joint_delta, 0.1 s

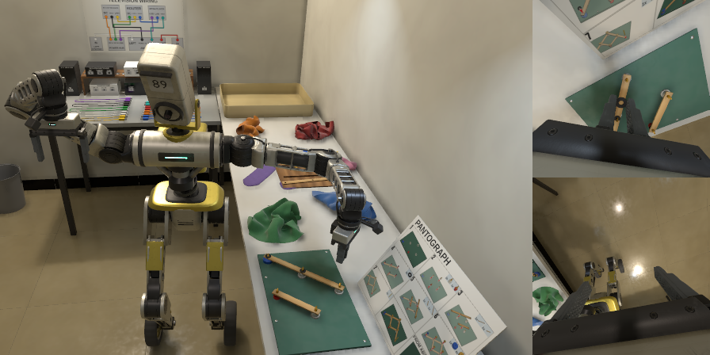R joints 157 50 -116 94 -46 115 -136, 331 -269 421, 0 0 -100, 0 -100 0, 110. L joints 76 81 -67 82 -93 99 -123, 401 528 138, 0 -1 -100, 83 -56 0, 18. Torso joints 338. Base. Camera 1397 217 999, -86 6 -51, 4 100 5

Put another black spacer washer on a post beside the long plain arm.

L466471485461484445480496 B500500500
